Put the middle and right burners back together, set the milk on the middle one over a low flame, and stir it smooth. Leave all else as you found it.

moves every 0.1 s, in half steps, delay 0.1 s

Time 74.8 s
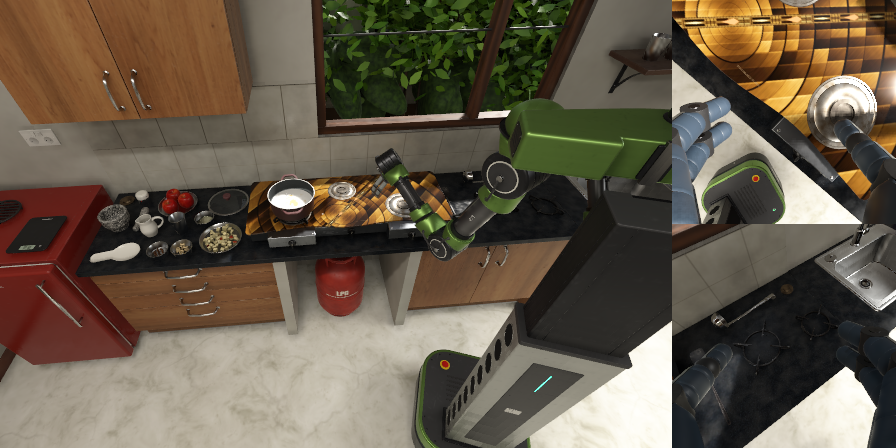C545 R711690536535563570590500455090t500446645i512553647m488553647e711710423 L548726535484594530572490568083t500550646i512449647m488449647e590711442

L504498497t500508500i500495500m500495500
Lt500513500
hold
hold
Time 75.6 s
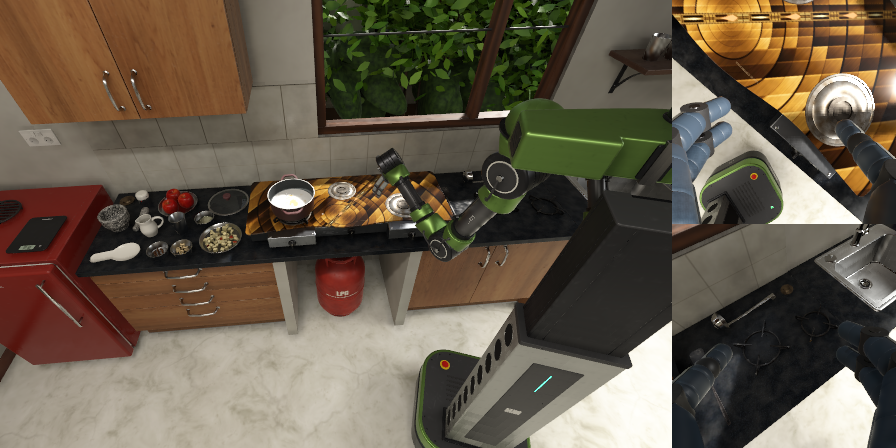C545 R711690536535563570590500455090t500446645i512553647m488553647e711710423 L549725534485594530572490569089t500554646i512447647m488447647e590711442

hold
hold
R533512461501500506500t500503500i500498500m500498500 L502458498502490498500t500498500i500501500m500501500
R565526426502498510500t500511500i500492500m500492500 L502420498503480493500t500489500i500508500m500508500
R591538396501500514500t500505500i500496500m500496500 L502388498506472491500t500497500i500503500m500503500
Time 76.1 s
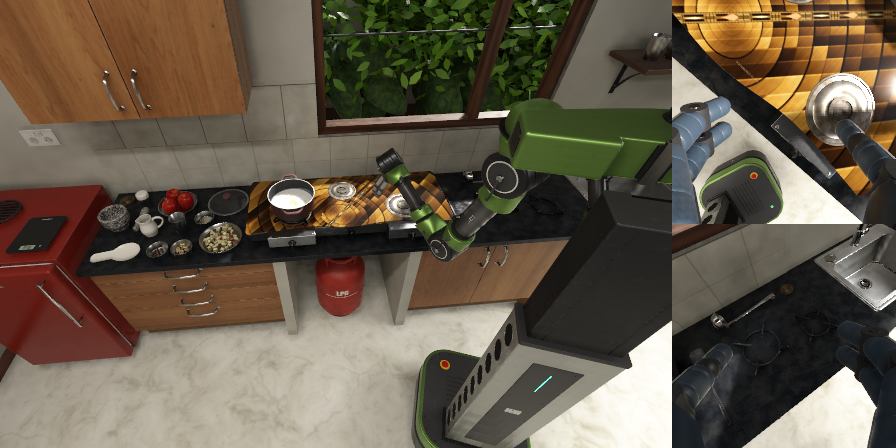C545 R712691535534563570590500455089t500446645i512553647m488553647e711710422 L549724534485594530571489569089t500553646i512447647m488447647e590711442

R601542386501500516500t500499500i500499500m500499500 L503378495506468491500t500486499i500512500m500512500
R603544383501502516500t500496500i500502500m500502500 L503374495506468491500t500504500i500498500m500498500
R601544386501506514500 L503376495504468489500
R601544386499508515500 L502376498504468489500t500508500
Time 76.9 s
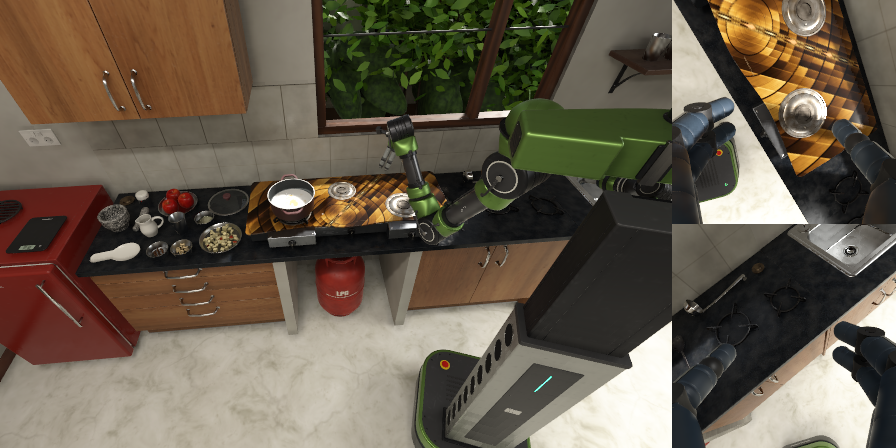C545 R745705499527568569585516451083t500449645i512550647m488550647e709715385 L549687534485594530542479588084t500551646i512450647m488450647e581704457

R601544384497526515500 L501492496502498500500
R599544386497530515500
R601546386499534515500 L500498498
R601546386499538515500
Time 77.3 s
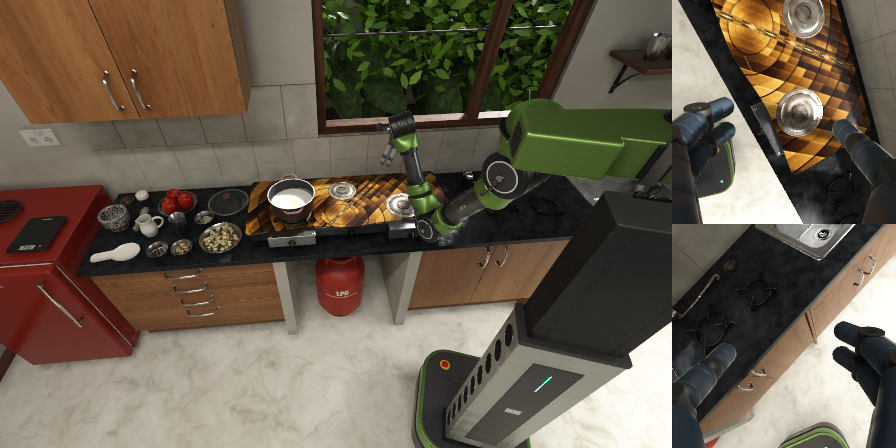C545 R760712482529571565578522441083t500449645i512550647m488550647e703714381 L549685534485594530541478588084t500551646i512450647m488450647e581704457

R601546386497542515500
R599546386497546515500
R601546386497550515500
R601546386499552515500
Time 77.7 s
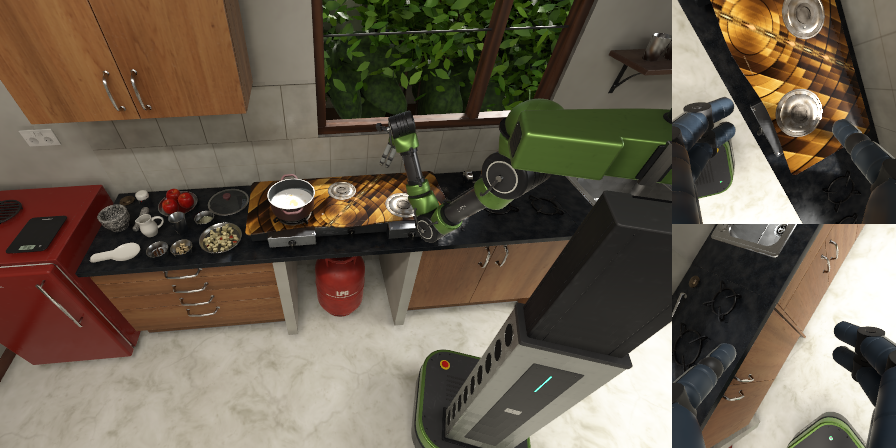C545 R776719465536574557561528426083t500449645i512550647m488550647e695713382 L549685534485594530541478588084t500551646i512450647m488450647e581704457

R601546386499554515500
R601546386499556515500
R596544391499554515500
R572532420498540511500
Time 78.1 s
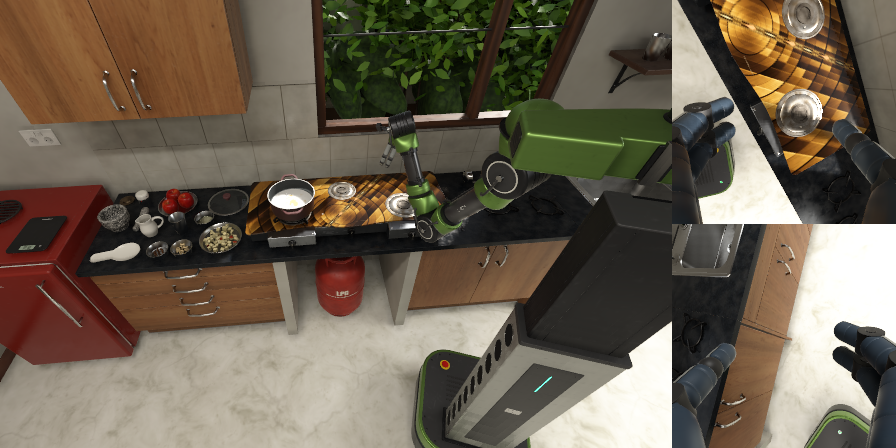C545 R794727444545577544531533411083t500449645i512550647m488550647e694713388 L549685534485594530541478588084t500551646i512450647m488450647e581704457

R541518453
hold
hold
hold
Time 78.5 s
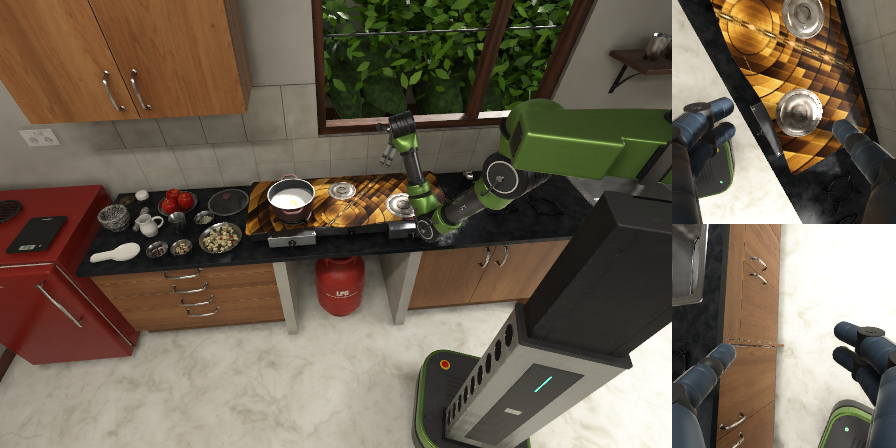C545 R801730437548579538518533407083t500449645i512550647m488550647e695714389 L549685534485594530541478588084t500551646i512450647m488450647e581704457

R502500498500502500500
hold
hold
hold
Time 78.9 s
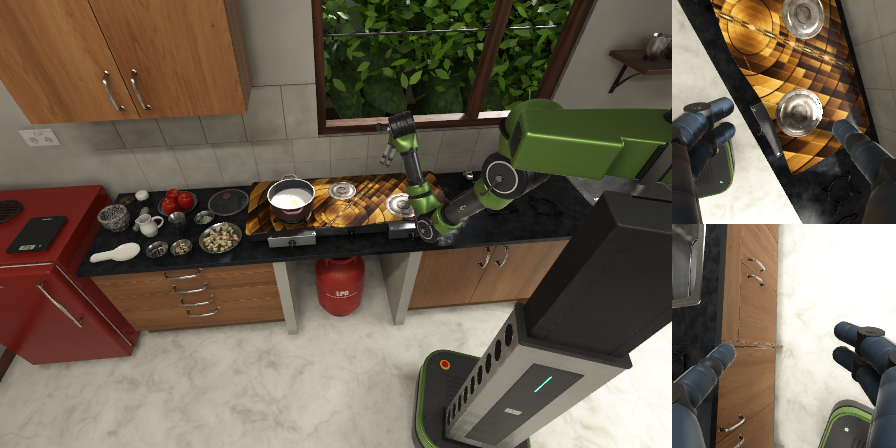C545 R801730437548579537517533407083t500449645i512550647m488550647e695714389 L549685534485594530541478588084t500551646i512450647m488450647e581704457

hold
R500500498
R498500500 L500498498
hold
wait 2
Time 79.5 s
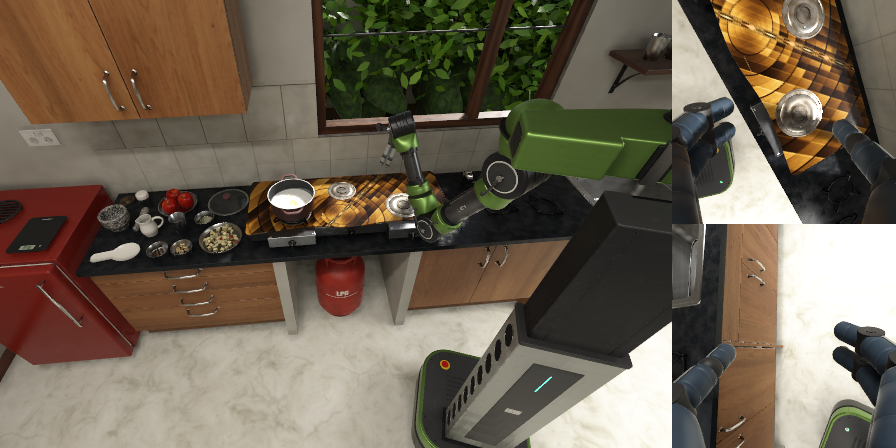C545 R801730437548579537517533407083t500449645i512550647m488550647e695713389 L549685534485594530541478588084t500551646i512450647m488450647e581704457

hold
B502499503
B507494511
B514488523
R506504501 B521482536
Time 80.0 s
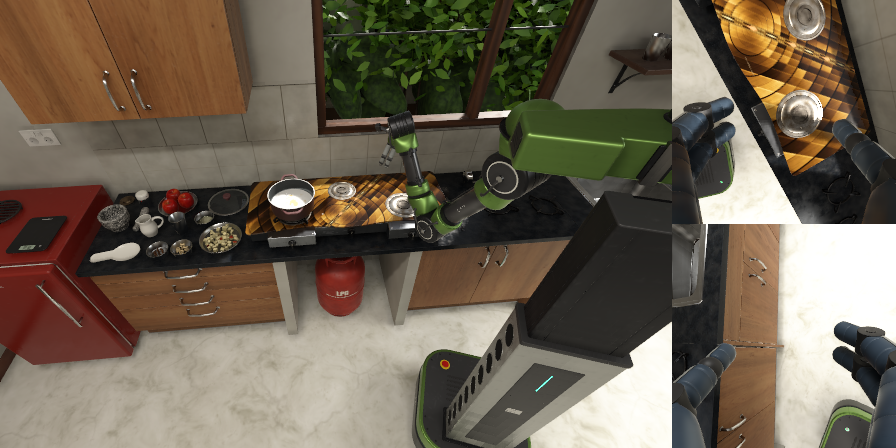C545 R801730439548579538519533407083t500449645i512550647m488550647e696713390 L548685533485594530540478589084t500551646i512450647m488450647e581704457

B528478547
B535473556
B540469564
B544467570
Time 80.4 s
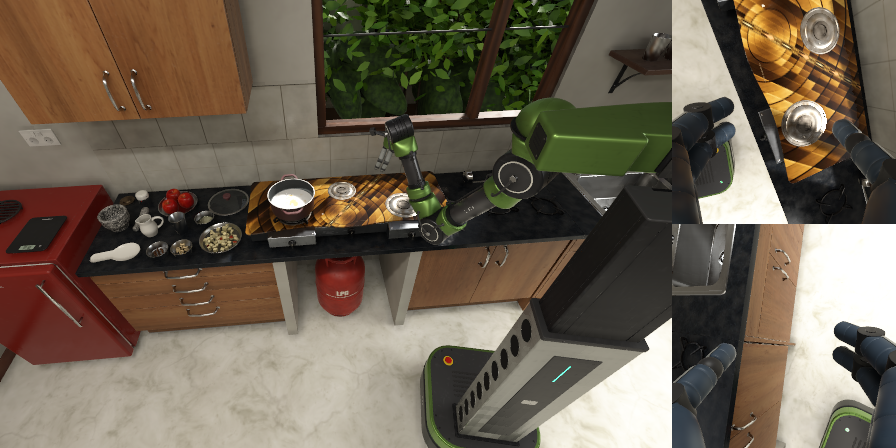C545 R805730473541579545533533412083t500449645i512550647m488550647e711714411 L540685525480594527525478594084t500551646i512450647m488450647e585704455

B546466574
B547465577
B547464577
B547465575
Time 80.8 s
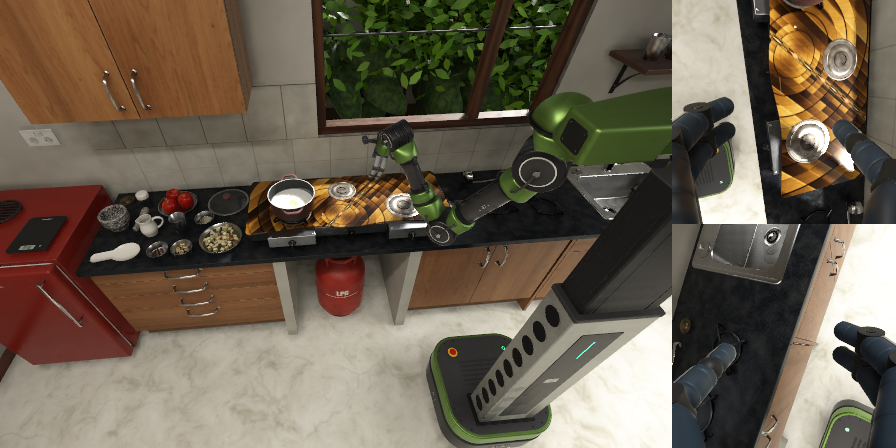C545 R801731522530580553552533421083t500449645i512550647m488550647e723714440 L531685513474594522503478598084t500551646i512450647m488450647e591704454

B544467571
B540470564
B534474556
B528478547
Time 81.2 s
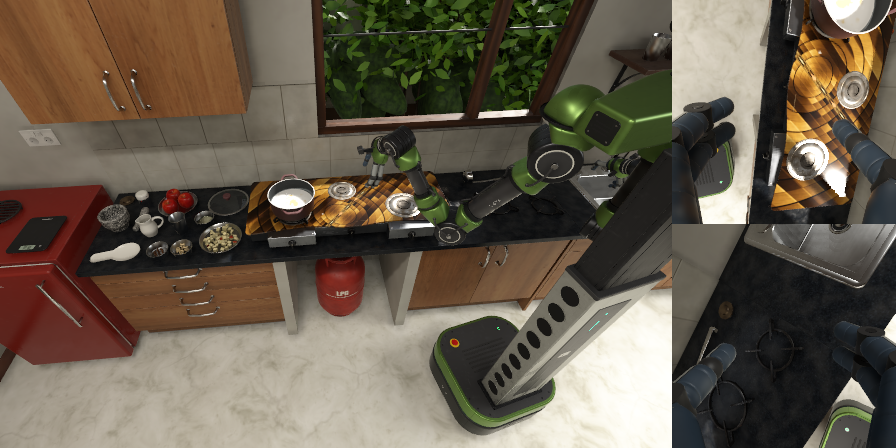C545 R790731560519580557566533432083t500449645i512550647m488550647e727714461 L526685502471594517485478596084t500551646i512450647m488450647e594704454

B521483536
B515488524
B507494512
hold
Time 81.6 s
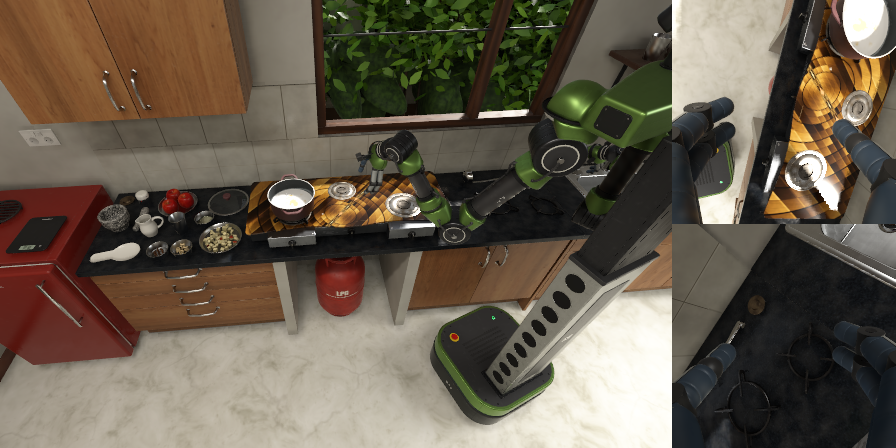C545 R778731583512580559573533440083t500449645i512550647m488550647e728713477 L523685494469594513474478594084t500551646i512450647m488450647e597704455

hold
hold
L500500500
hold
